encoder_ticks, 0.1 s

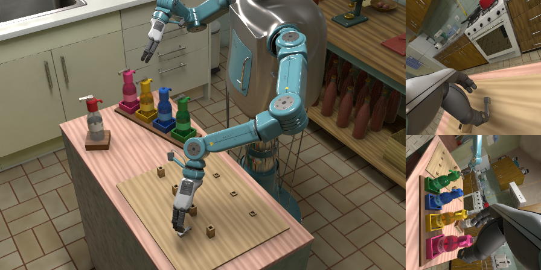R joints 29 41 -15 133 59 -77 -26, 437 -172 1110, 47 2 -88, 34 92 20, 67, tips 15 6 124, 21 88 126, 4 87 126. L joints 82 69 -102 87 46 -64 95, 494 533 952, 0 0 -100, -54 -84 0, 60, tips 15 -9 125, 24 -84 126, 6 -84 125. Torso joints 394. Base. Camera 734 1502 2098, -23 -74 -63, -96 30 0
2378,2517,1875,3565,2721,1174,1751,67,15,6,124,21,88,126,4,87,126,2981,2830,883,3041,2567,1324,3127,60,15,-9,125,24,-84,126,6,-84,125,394,0,0,2048

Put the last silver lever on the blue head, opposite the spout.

2378,2517,1875,3565,2720,1174,1751,67,15,6,124,21,88,126,4,87,126,2973,2858,882,3054,2561,1398,3047,60,15,-10,124,24,-83,126,6,-83,125,394,0,0,2048
